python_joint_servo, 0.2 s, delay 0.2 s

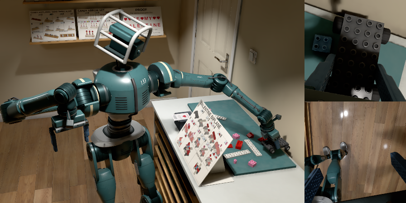R joints 130 80 -98 114 -69 116 -141, 331 -380 416, 0 0 -100, -2 -100 0, 110. L joints 67 71 -93 53 71 -54 72, 440 714 89, 11 44 -89, 97 -23 1, 63. Torso joints 466. Base. Camera 1366 -686 1136, -75 48 -46, 53 85 1
right.servo_j([2.275, 1.392, -1.709, 1.982, -1.212, 2.021, -2.459])
right.gripper.move(0.110)
left.servo_j([1.178, 1.232, -1.626, 0.932, 1.238, -0.940, 1.258])
left.gripper.move(0.063)
torso.move(0.466)
base.move(0.000, 0.000, 0.000)

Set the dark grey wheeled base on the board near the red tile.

left.servo_j([1.084, 1.595, -1.641, 1.321, 1.260, -0.728, 1.060])
left.gripper.move(0.053)
